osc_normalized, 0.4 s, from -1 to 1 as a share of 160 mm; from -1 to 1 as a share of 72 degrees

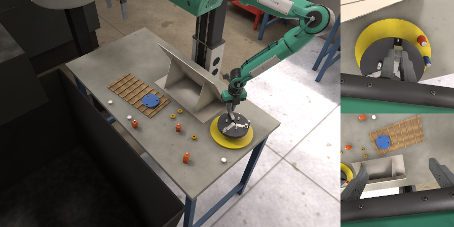R 502 5 1400, 0 0 -100, 0 -100 0, 110. L 221 493 973, 0 0 -100, -88 48 0, 11. Base. Camera 1043 1001 2023, -42 -50 -76, -76 65 -1

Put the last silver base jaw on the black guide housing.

[-0.001, -0.001, 0.001, 0.000, 0.000, 0.000, -1.00, 0.004, -0.003, -0.074, 0.004, -0.004, -0.006, 1.00, 0.000, 0.000, 0.000]
